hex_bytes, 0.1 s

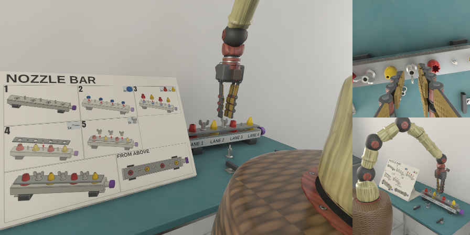R 198 149 704, 0 100 1, 94 -1 35, 25. Base. Camera 289, 1 25 97, 100 -6 0

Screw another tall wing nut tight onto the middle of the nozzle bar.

8017FD8098057F7594CF0800800800
